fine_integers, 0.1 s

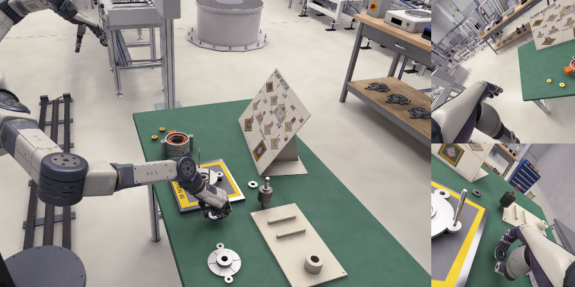R 460 -659 892, 0 0 -100, 76 -65 0, 29, tips 15 25 124, 24 69 125, 6 69 125, -10 40 61, -21 39 55. L 496 85 1225, 0 0 -100, -100 0 0, 96, tips 15 12 123, 21 -106 124, 4 -106 125, -13 -107 122, -28 -104 102. Camera -127 -1220 1714, 60 58 -56, 71 -70 4
46005,-65909,89211,-28538,-13124,41,2887,1530,2527,12397,2355,6947,12534,631,6881,12527,-968,3991,6118,-2055,3891,5529,49606,8515,122538,22220,-22192,-8,9600,1507,1199,12309,2108,-10565,12424,401,-10619,12530,-1251,-10689,12155,-2812,-10438,10221

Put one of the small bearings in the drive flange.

46059,-65715,93711,-28528,-13133,34,1393,1616,3533,12198,2271,6377,12403,628,6346,12387,-968,3991,5818,-2055,3891,5329,49560,8528,122561,22231,-22182,2,9600,1507,1199,12309,2107,-10565,12424,401,-10619,12530,-1251,-10689,12155,-2812,-10438,10221
